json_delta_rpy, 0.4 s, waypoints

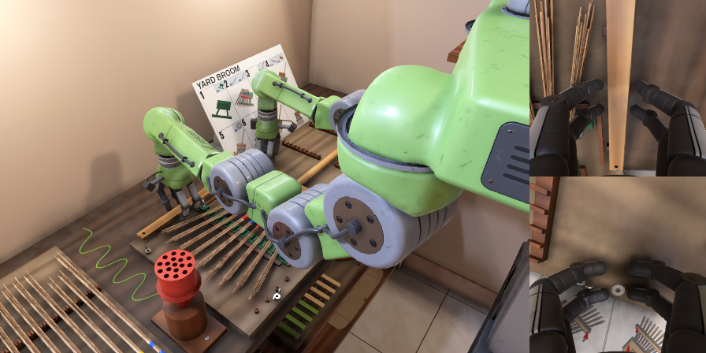R 654 -272 15, 0 0 -100, -43 90 0, 22, tips 18 -19 131, 18 19 131, -18 19 131, -18 -19 130. L 668 81 39, 0 0 -100, 100 0 0, 36, tips 19 26 147, 18 -26 147, -18 -26 147, -18 25 146. Base. Camera -34 554 748, 52 -61 -60, -77 -64 -2

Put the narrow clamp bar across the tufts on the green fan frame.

{"right": {"position": {"x": -0.8, "y": 0.3, "z": -1.1}, "grip": 0.18, "thumb": {"thumb_x": 0.0, "thumb_y": -0.6, "thumb_z": 0.0}, "index": {"index_x": 0.0, "index_y": 0.3, "index_z": 0.2}, "middle": {"middle_x": 0.0, "middle_y": 0.3, "middle_z": 0.2}, "ring": {"ring_x": 0.0, "ring_y": -0.1, "ring_z": 0.5}}, "left": {"position": {"x": 0.2, "y": -0.1, "z": 0.0}, "grip": 0.20, "thumb": {"thumb_x": 0.0, "thumb_y": -5.2, "thumb_z": 0.0}, "index": {"index_x": 0.0, "index_y": 6.0, "index_z": 0.0}, "middle": {"middle_x": 0.0, "middle_y": 5.1, "middle_z": 0.0}, "ring": {"ring_x": 0.0, "ring_y": -4.0, "ring_z": 1.0}}, "base": {"forward": -0.2, "left": 0.1, "turn_left": 0.0}}
